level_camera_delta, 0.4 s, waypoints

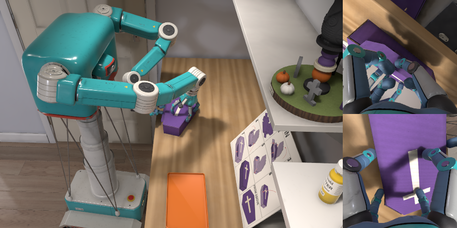R 65 939 1090, -20 97 11, -26 -16 95, 96, tips 0 -55 123, 54 0 123, 0 55 123, -54 0 123. L -43 952 1094, 62 76 -19, -73 65 21, 3, tips 0 -3 121, 19 0 91, 0 -20 91, -19 0 91. Base. Camera 998, 0 66 75, 100 -1 0

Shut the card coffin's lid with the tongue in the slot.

R500500500500500500499t500501500i500500501m500500500r500500500 L501502500500500500507t500507504i500500500m500500500r500500500 B500500500
